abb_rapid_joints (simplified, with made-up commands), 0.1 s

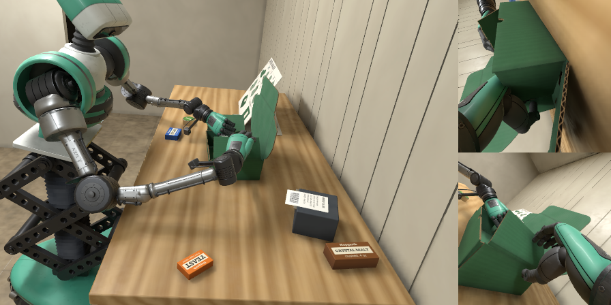R joints 40 29 -12 86 111 -65 -79, 594 -116 106, 33 70 -64, 7 65 75, 60, tips 15 9 124, 21 85 125, 4 84 125, -12 85 122, -28 87 109. L joints 29 45 -32 117 33 -29 -53, 596 126 48, 89 7 -45, -13 99 -10, 0, tips 15 -38 106, 20 -51 108, 6 -45 63, -10 -43 56, -22 -42 51. Torso joints 167. Base. Camera 489 -1100 589, 6 90 -44, 100 -2 9
T_ROB_R: MoveAbsJ [40.1,29.2,-12.2,85.8,111.2,-65.5,-79.3], v10, fine, tool0;
T_ROB_R: g_MoveTo 60.3;
T_ROB_R: Set_thumb [15.0,9.4,124.4];
T_ROB_R: Set_index [20.6,85.0,125.2];
T_ROB_R: Set_middle [4.0,84.4,125.1];
T_ROB_R: Set_ring [-12.5,85.3,122.0];
T_ROB_R: Set_little [-27.8,87.0,109.3];
T_ROB_L: MoveAbsJ [28.7,45.0,-31.7,116.7,32.6,-29.4,-53.4], v10, fine, tool0;
T_ROB_L: g_MoveTo 0.0;
T_ROB_L: Set_thumb [14.7,-38.1,105.6];
T_ROB_L: Set_index [19.5,-51.4,108.4];
T_ROB_L: Set_middle [6.3,-44.8,62.6];
T_ROB_L: Set_ring [-10.0,-43.3,55.7];
T_ROB_L: Set_little [-21.9,-41.9,50.8];
Set_torso [167.3];
Set_base [0.0,0.0,0.0];

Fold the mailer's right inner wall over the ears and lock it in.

T_ROB_R: MoveAbsJ [41.3,32.3,-18.0,91.4,100.7,-61.0,-73.7], v300, fine, tool0;
T_ROB_R: Set_thumb [15.1,9.0,124.4];
T_ROB_R: Set_index [20.8,85.3,125.2];
T_ROB_R: Set_middle [4.0,84.9,125.0];
T_ROB_L: MoveAbsJ [27.1,44.4,-31.5,116.1,30.2,-26.9,-54.1], v80, fine, tool0;
T_ROB_L: Set_thumb [19.1,-53.5,96.2];
T_ROB_L: Set_index [22.2,-36.6,97.2];
T_ROB_L: Set_middle [6.3,-44.5,62.8];
T_ROB_L: Set_ring [-10.1,-43.6,55.5];
T_ROB_L: Set_little [-21.3,-41.2,51.4];
Set_base [-0.1,-0.1,0.0];
